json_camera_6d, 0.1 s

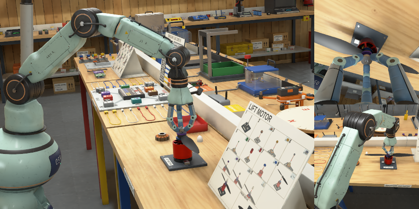R 87 80 1799, 6 97 25, 9 24 -97, 21, tips 0 -18 147, 15 10 146, -17 10 147. Base. Camera 662, -6 -97 -25
{"arm": {"position": [0.087, 0.080, 1.799], "rotation": [0.995, -0.077, 0.069, 0.086, 0.245, -0.966], "gripper": 0.021, "thumb": [0.000, -0.018, 0.147], "index": [0.015, 0.010, 0.146], "middle": [-0.017, 0.010, 0.147]}, "base": [0.000, 0.000, 0.000]}

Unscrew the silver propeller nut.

{"arm": {"position": [0.087, 0.079, 1.798], "rotation": [0.843, -0.179, 0.508, 0.535, 0.179, -0.825], "gripper": 0.006, "thumb": [0.000, -0.005, 0.141], "index": [0.000, -0.001, 0.138], "middle": [0.001, 0.000, 0.137]}, "base": [0.000, 0.000, 0.000]}
